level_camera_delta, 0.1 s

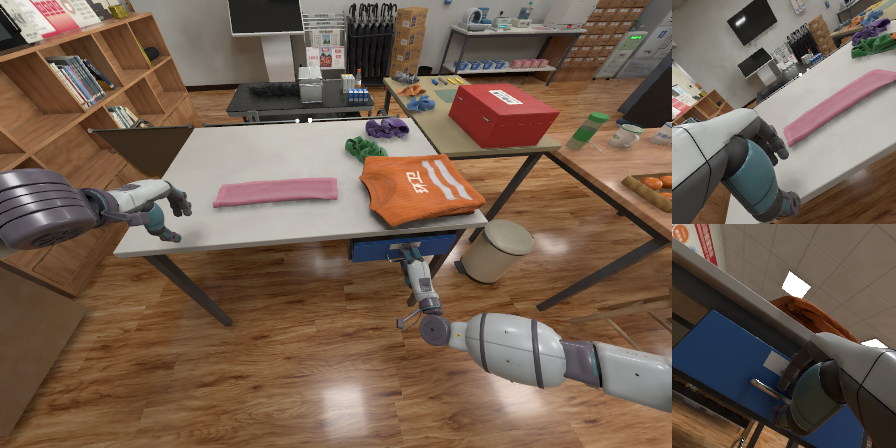R 248 693 440, -8 50 86, -4 -87 49, 24, tips 22 36 153, 30 79 154, 6 81 155. L -384 408 361, -2 99 17, 9 17 -98, 53, tips 22 -21 153, 30 -94 155, 6 -94 154. Base. Head -6 49. Camera 1351, 0 75 66, 100 0 0

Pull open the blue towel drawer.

R500500502500500500492t500504500i500496500m500494500 L500500500500500500499t500500500i500499500 B500500500 E500500
